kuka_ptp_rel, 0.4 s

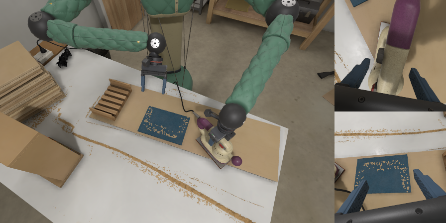R joints 80 42 -93 122 39 -90 -83, 749 -124 1012, 62 -16 -77, -26 -97 -1, 89. L joints 85 25 -97 64 -90 79 -109, 988 152 940, 0 0 -100, -51 86 0, 78. Torso joints 744. Base. Camera 1246 -76 1669, -49 1 -87, 8 100 -3

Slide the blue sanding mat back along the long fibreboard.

R: PTP_REL {A1 0.10, A2 0.02, A3 0.07, A4 0.07, A5 0.12, A6 -0.08, A7 -0.03}
L: PTP_REL {A1 3.72, A2 0.81, A3 0.81, A4 1.78, A5 1.86, A6 3.58, A7 0.62}
L: GRIP(79.9)
SET_torso({t1 -1.4})
